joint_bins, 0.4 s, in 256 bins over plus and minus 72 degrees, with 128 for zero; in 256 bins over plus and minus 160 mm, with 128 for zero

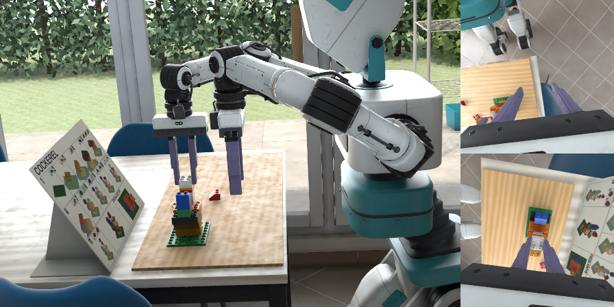R joints 113 9 -104 65 -65 91 -32, 528 -40 148, 0 0 -100, 100 -7 0, 31. L joints 133 44 -107 104 -57 96 54, 400 201 219, 0 0 -100, 7 100 0, 76. Torso joints 227. Base. Camera 387 1606 733, 1 -95 -30, -100 1 -7

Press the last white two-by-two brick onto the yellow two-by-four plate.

128 128 128 128 128 128 128 87 128 128 128 128 128 128 128 151 128 128 128 128
